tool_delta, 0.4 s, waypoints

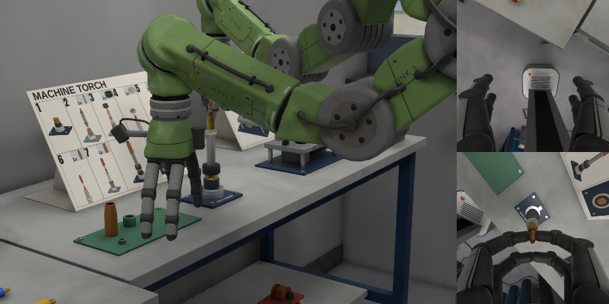R -28 353 1743, -1 100 0, -34 0 94, 4, tips 18 -10 130, 18 10 130, -18 6 129, -18 -6 129. L -86 376 1089, 0 100 0, 21 0 98, 126, tips 18 74 147, 18 -74 147, -18 -74 147, -18 74 147. Base. Camera 1363, 0 25 97, 100 1 0

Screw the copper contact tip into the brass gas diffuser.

R501503501500500481501t500499500i500501500m500501500r500499500 L500499500500500500500 B500501500
